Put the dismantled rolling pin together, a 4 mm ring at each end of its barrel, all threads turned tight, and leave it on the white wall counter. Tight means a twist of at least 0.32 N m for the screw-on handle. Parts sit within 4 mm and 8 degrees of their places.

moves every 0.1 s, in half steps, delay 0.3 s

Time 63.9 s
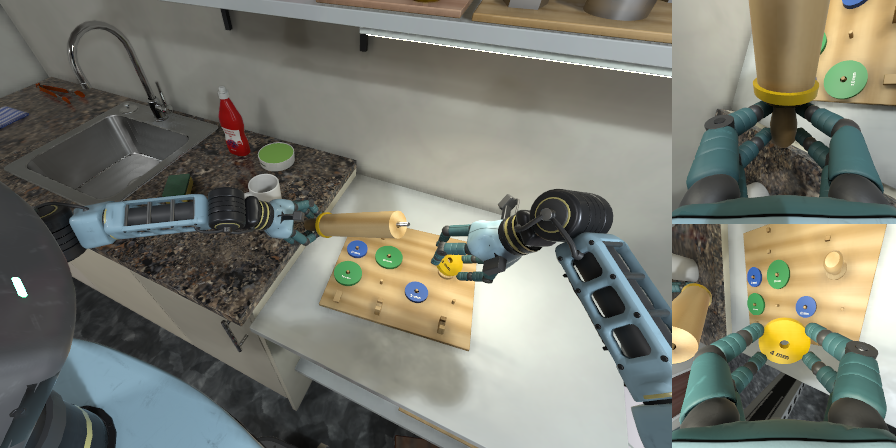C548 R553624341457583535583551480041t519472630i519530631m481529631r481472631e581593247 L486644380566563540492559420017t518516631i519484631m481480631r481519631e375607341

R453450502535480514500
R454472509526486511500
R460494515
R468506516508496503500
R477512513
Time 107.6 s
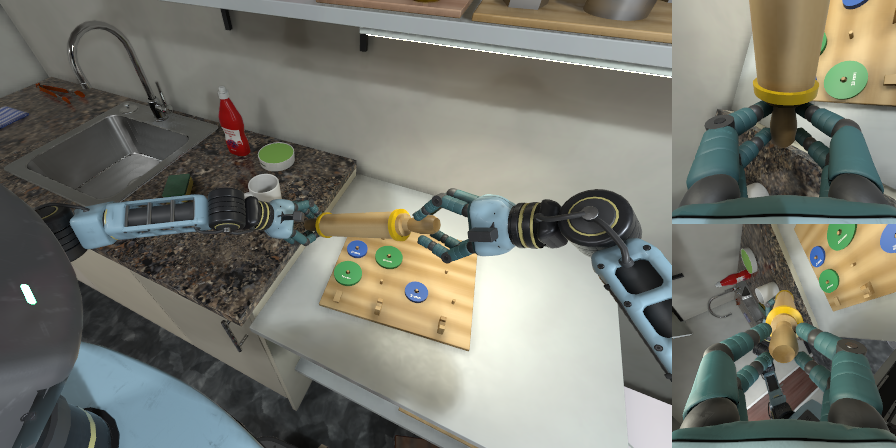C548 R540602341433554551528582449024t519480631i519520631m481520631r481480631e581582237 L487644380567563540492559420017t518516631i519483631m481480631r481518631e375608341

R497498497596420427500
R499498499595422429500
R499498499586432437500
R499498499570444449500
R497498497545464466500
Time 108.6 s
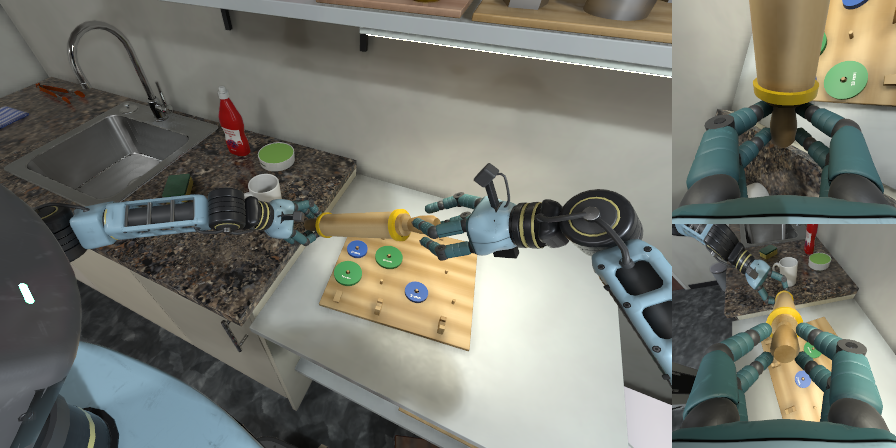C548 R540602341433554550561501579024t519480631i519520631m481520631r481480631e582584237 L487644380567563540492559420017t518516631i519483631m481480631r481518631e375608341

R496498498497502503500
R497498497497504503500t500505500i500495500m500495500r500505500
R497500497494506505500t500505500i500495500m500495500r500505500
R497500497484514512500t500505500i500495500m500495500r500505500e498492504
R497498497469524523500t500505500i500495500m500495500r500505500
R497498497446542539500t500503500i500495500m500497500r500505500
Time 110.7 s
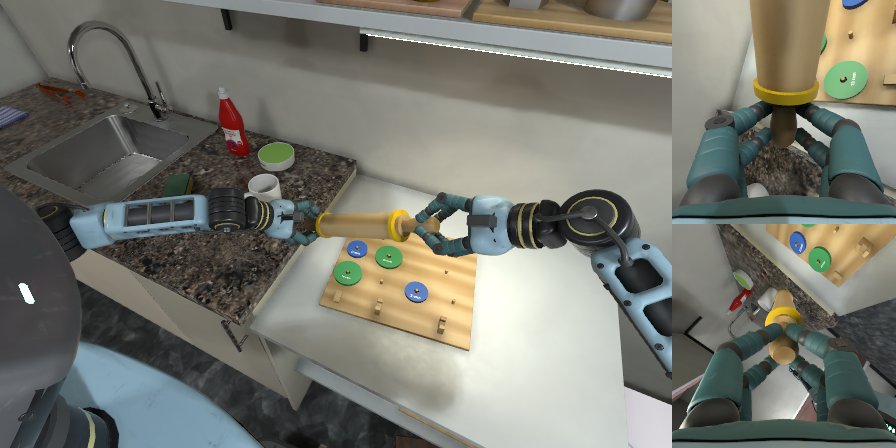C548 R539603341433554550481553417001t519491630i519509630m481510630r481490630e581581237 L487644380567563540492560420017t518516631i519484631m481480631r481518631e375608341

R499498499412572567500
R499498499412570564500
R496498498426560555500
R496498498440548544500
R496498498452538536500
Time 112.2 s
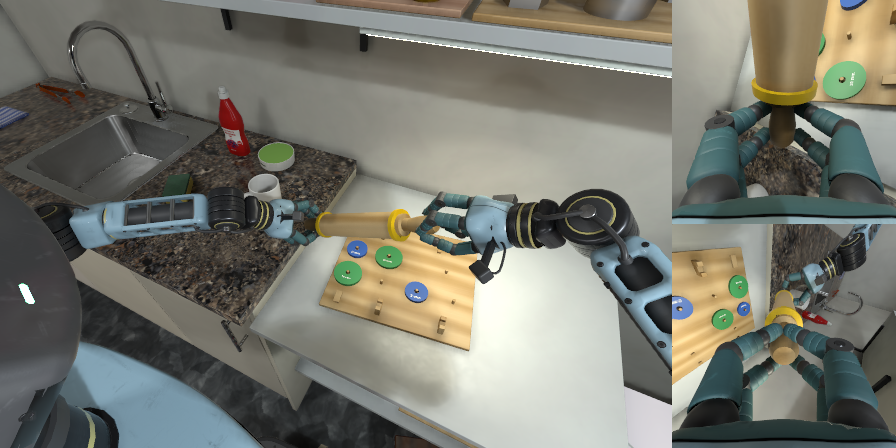C548 R539602342433554551444418514000t519491630i519507629m481510630r481493629e581578237 L487644380567563539491559420017t519515630i519482631m481478632r481517630e375608341

L497496497499498499500
Lt500471483i499544469m499548464r499457470
R497498497497502503500
R497498497484514512500
R497498497472524520500
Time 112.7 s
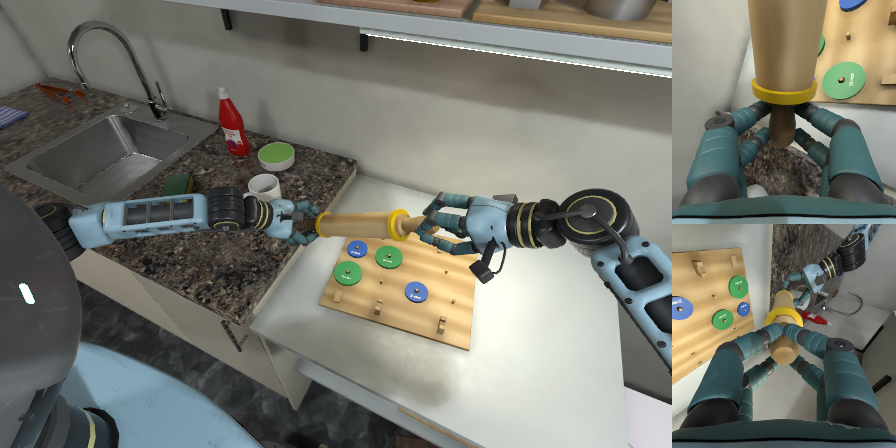C548 R539602341433554551444418513000t519492630i519507629m481510630r481493629e581579237 L486644380567563538491559420017t519515630i519482631m481479632r481517630e375608341

R497498497474522519500 L499498499500498497500
hold
hold
L496496498
hold
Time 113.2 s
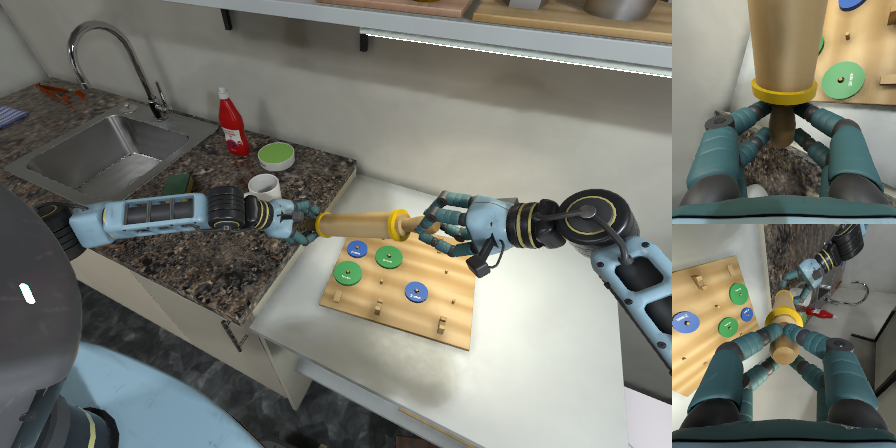C548 R539602341433555551453416528000t519491630i519507629m481510630r481493629e581578237 L486644380567564538490558419017t518515630i519482631m481478632r481517630e375607341

Ri500490496r500511495 L496496498502496496500t501471484i499544468m499549464r499458471
Rt500499500i500500499m500496498r500500499
R500498497t500480502i500520503m500517501r500480502
R500496497t500471502i500535502m500531501r500466502
R502496496t500468500i500539502m500534500r500462502
R505490490t500481499m500523499r500471499
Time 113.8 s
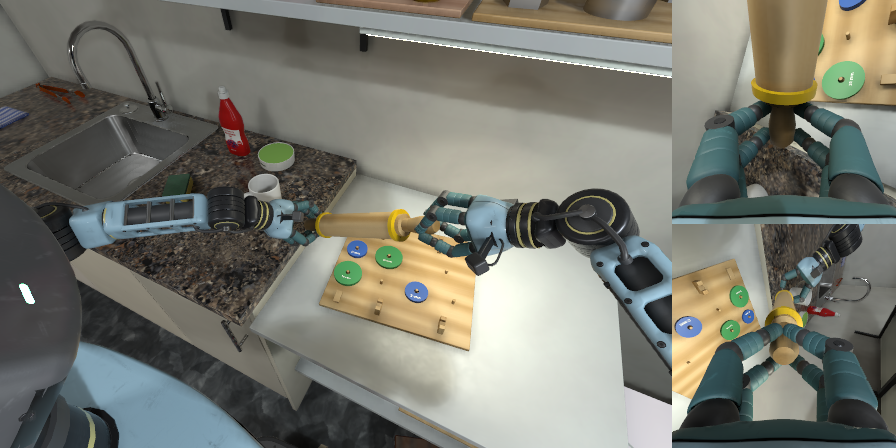C548 R539602341433555551454416530000t519491630i519507629m481510630r481493629e581578237 L486644380567563539491559420016t519515630i519482631m481478632r481517630e375608341

R512486484i500512499m500511499r500488499 L499496496
R524478473i500503500m500503500 L500498489499500501500
R534474460r500501500 L504500478500498506500
R539472445 L510504458502496511500
R539476434 L515510440503494519500
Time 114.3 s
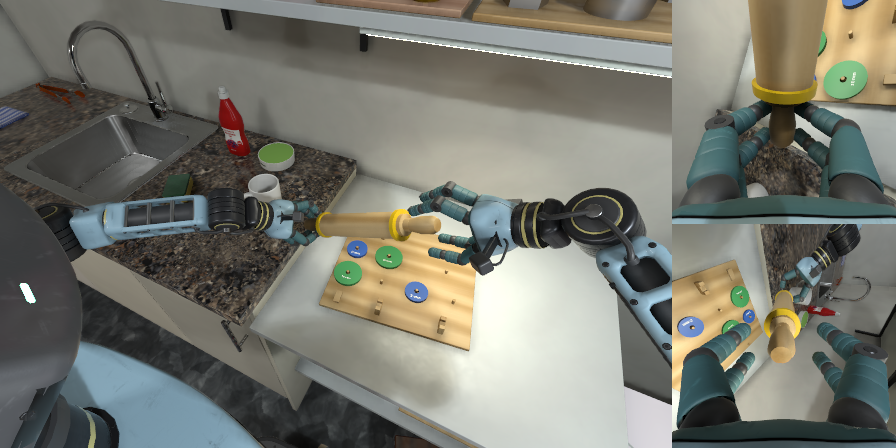C548 R541601340433555551455416531069t519458631i519543631m481542631r481456631e581579236 L486644380567563540492559420017t519515630i519482631m481479632r481517630e375608341

R534484433 L522516417503490527500
R525492439 L528518401504488534500
R516496453 L531520392504488537500
R508498468 L533520388506488538500
R502498482 L531522387504490540500
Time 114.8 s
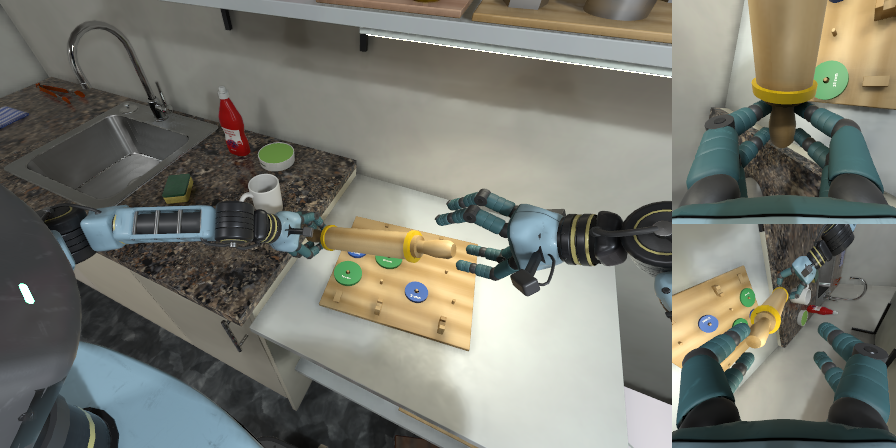C548 R549596329434554551455416531070t519457631i519543631m481543631r481456631e580584227 L489646371557570544487560421017t519515630i519482631m481479632r481517630e381609343

L530526388504490540500e642494497
L527532402503490535500e629478492
L523540416500492530500e615468486
L515546440499494520500e584474485
L507552458498496513500e560482485
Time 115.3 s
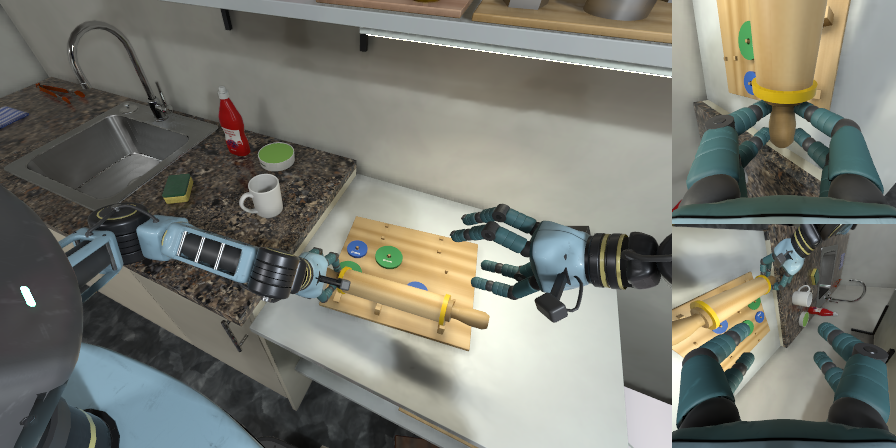C548 R552596323433555551455416531070t519457631i519543631m481543631r481457631e579588222 L495652347529581551476558422017t519515630i519482631m481479632r481517630e408611345

L501552477t500471484i499544467m499548463r499458472e530494491
L499546490e513506493
L497532497e502512496
L497520497e497512497
L496510498e496508498
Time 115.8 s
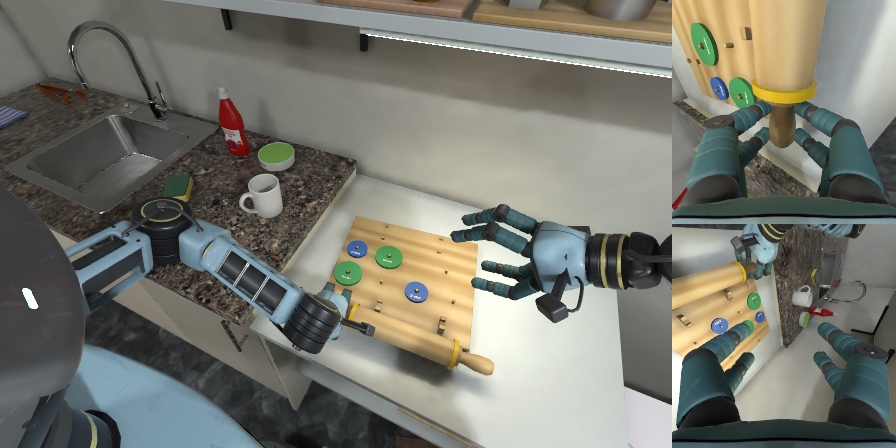C548 R552596323433555551455416531070t519457631i519543631m481543631r481457631e579588222 L499663335511584553470554422017t519515630i519482631m481479632r481517630e427606343

L496506498
hold
hold
L497500500500502500500t500477489i499536478m499540476r499465481
Lt500492497i500514495m500515495r500487496
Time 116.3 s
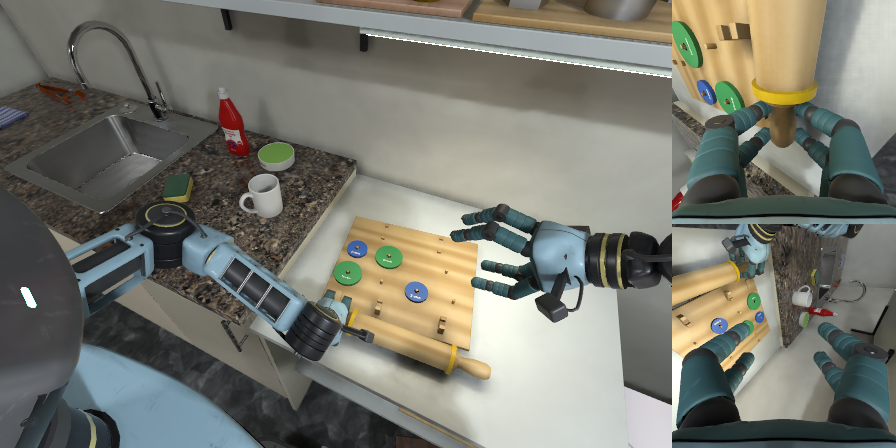C548 R552596323433555551455416531070t519457631i519543631m481543631r481457631e579588222 L499669335512584553470554421017t519516630i519483631m481479631r481518630e427608342

Lt500501500i500499500m500499500r500501500
L496500498t500503500i500497500m500497500r500503500
L496496496t500505500i500496500m500495500r500505500
L496490493500500500500t500514500i500487499m500488499r500513500
L495480488i500487499
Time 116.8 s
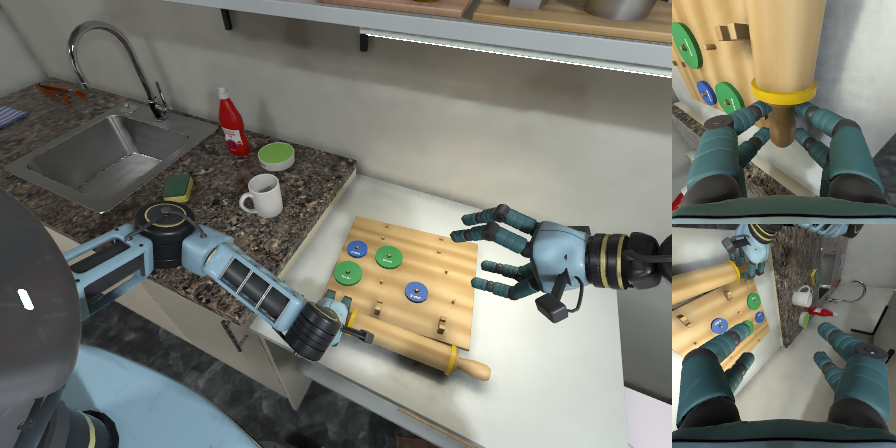C548 R552596323433555551455416531070t519457631i519543631m481543631r481457631e579588222 L499669335512584553469554422020t519517630i519480632m481477632r481519631e427608342

L493470487i500491499m500495499r500508500
L489456485t500503500i500497500r500503500
L484442488m500502500e497464511
L478432491i500501500e492450515
L475430496e489448515
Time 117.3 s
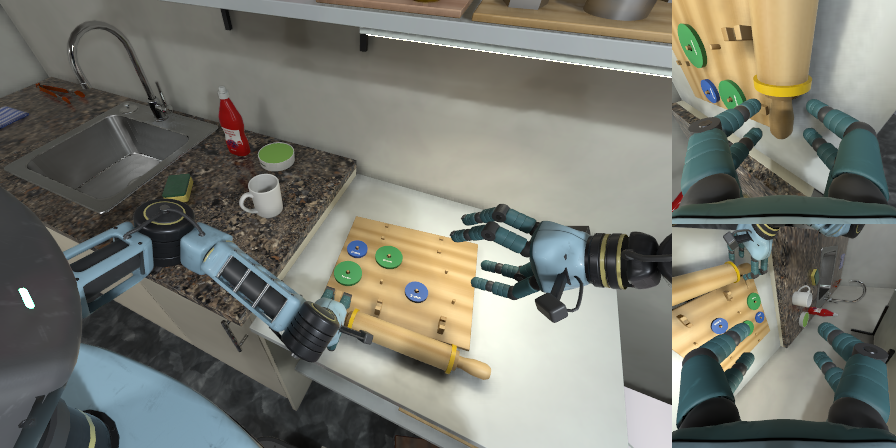C548 R552596323433555551455416531070t519457631i519543631m481543631r481457631e579588222 L498665333512584553469554422047t519531631i519468631m481467631r481531631e427607342

L474436502
L477444505
L483460505
L489474502e496476504
L493486501e501478501
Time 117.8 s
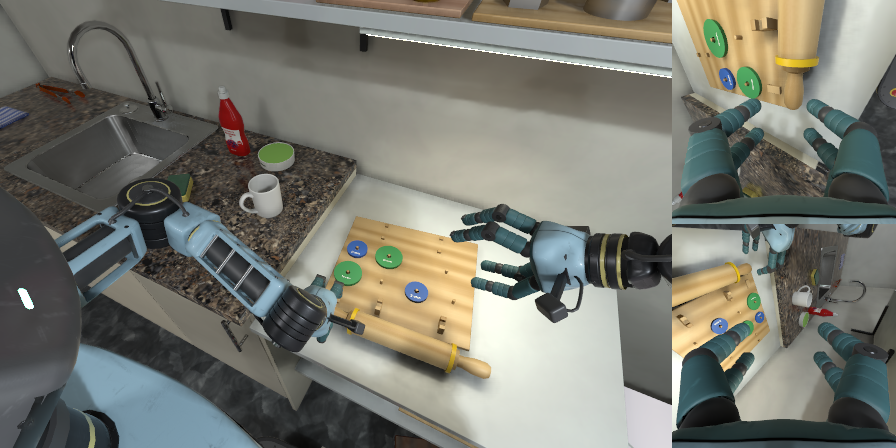C548 R552596323433555551455416531070t519457631i519543631m481543631r481457631e579588222 L494651332512584553469554422046t519531631i519469631m481469631r481531631e424598345

Le503484500
hold
hold
hold
hold
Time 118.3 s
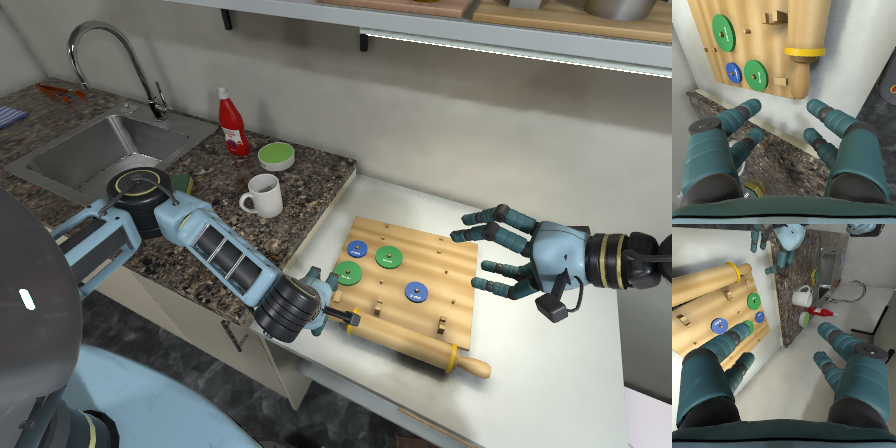C548 R552596323433555551455416531070t519457631i519543631m481543631r481457631e579588222 L492647332512584553469554422046t519531631i519469631m481469631r481531631e423593346

hold
hold
L497500500
hold
hold
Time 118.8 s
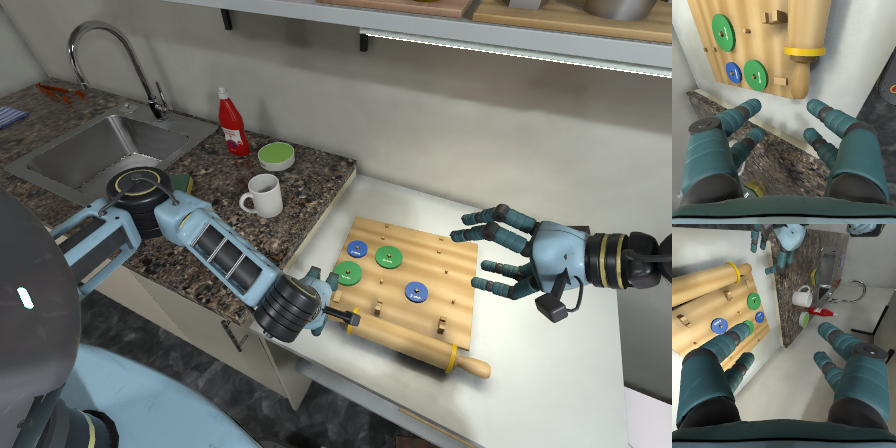C548 R552596323433555551455416531070t519457631i519543631m481543631r481457631e579588222 L492647333512584553469554422046t519531631i519469631m481469631r481531631e423593346

hold
hold
hold
hold
hold
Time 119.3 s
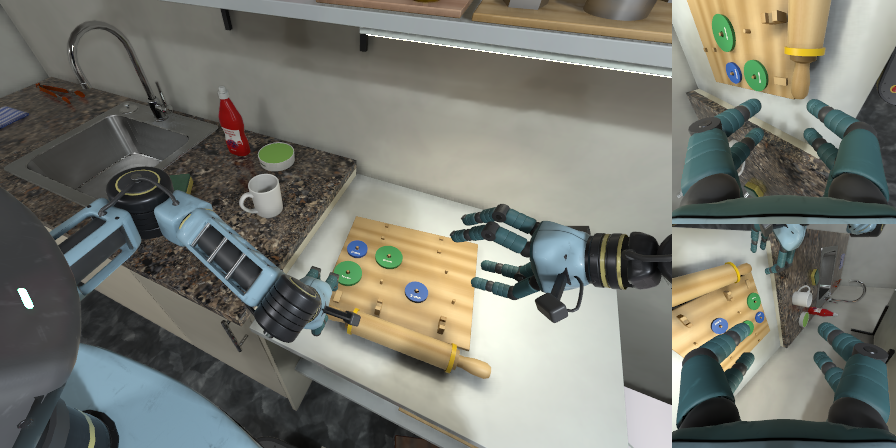C548 R552596323433555551455416531070t519457631i519543631m481543631r481457631e579588222 L492647333512584553469554422046t519531631i519469631m481469631r481531631e423593346

done
